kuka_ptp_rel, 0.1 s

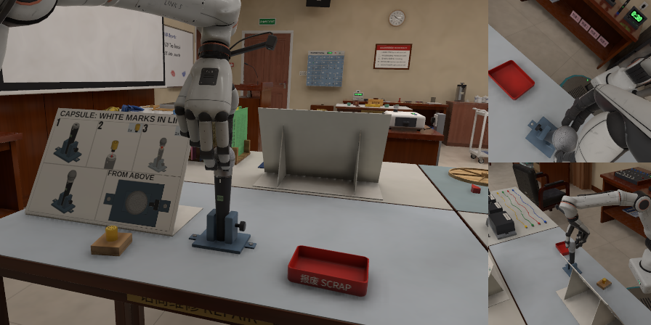R joints -4 21 71 -55 131 109, 611 2 203, 30 15 -94, -84 -43 -34, 45, tips 22 30 176, 34 96 178, 9 96 178, -14 57 90, -30 56 80. Torso joints 344. Camera 40 -477 364, 78 58 -23, 60 -80 3

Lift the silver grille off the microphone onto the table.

PTP_REL {A1 -0.19, A2 -1.41, A3 1.93, A4 0.25, A5 -3.91, A6 -7.50}
GRIP(30.0)
SET_thumb({thumb_x 0.0, thumb_y 1.0, thumb_z 0.3})
SET_ring({ring_x 0.0, ring_y 0.9, ring_z -0.8})
